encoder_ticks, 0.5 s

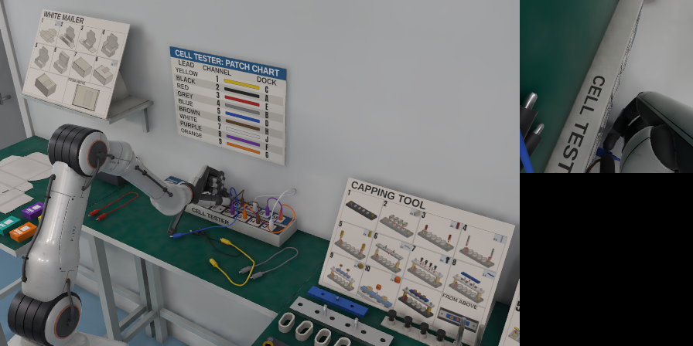R joints 8 25 115 20 -36 -73, 776 -165 58, 54 -73 -41, 80 60 0, 0, tips 21 52 154, 26 81 157, 9 64 89, -14 61 80, -31 59 72. Torso joints 380. Base. Camera -620 -691 983, 83 26 -49, 29 -96 -1
2136,2328,3358,2280,1638,1214,0,21,52,154,26,81,157,9,64,89,-14,61,80,-31,59,72,380,0,0,2048

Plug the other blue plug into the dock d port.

2105,2241,3393,2328,1792,1187,6,24,47,155,25,87,157,9,62,103,-14,55,88,-30,58,78,380,0,0,2048
